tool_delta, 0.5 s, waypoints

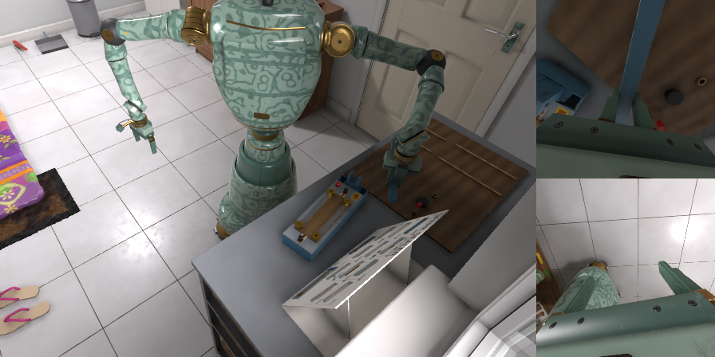R -510 1115 1221, 0 100 0, -75 0 66, 110. L 460 920 841, 0 100 0, 97 -1 -26, 24. Base. Camera 1798, 2 73 68, 100 -3 0

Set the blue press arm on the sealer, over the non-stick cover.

R501500500500500500500 L500500499500501500476 B572453592
